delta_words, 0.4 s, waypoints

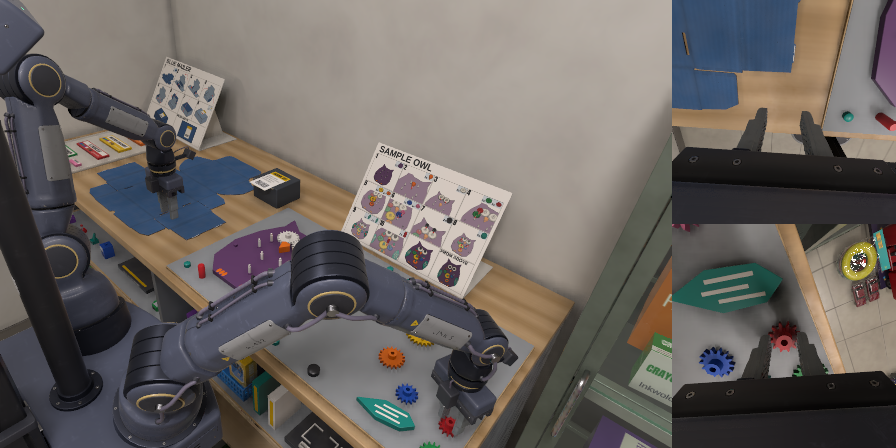R 270 763 517, 0 100 0, 47 0 -88, 30. L -415 687 1070, 0 100 0, 74 0 -67, 38. Base. Camera 799, 4 55 84, 100 -7 0

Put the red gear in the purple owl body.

R down 5 near 1 close 30 L right 0 tipaway 0 B500500500
